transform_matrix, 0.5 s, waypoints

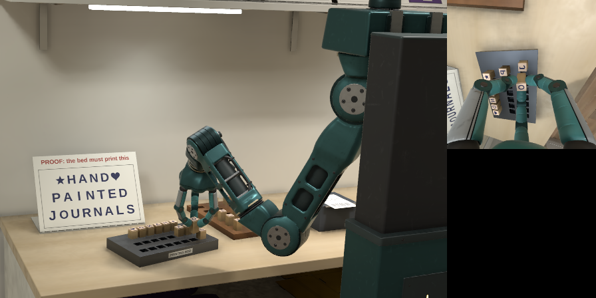R 445 195 80, 19 -3 -98, -92 33 -19, 17, tips 0 -18 152, 15 8 153, -14 8 153. Base. Camera -1148 892 649, 88 -42 -22, -42 -90 5
matrix: -0.334 -0.923 0.191 0.445 -0.942 0.334 -0.031 0.195 -0.035 -0.190 -0.981 0.080; gripper: 0.017; thumb: 0.000 -0.018 0.152; index: 0.015 0.008 0.153; middle: -0.014 0.008 0.153
base: 0.000 0.000 0.000

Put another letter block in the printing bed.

matrix: -0.334 -0.924 0.186 0.444 -0.942 0.335 -0.026 0.197 -0.038 -0.183 -0.982 0.062; gripper: 0.002; thumb: 0.000 -0.012 0.150; index: 0.011 0.003 0.150; middle: -0.011 0.004 0.151
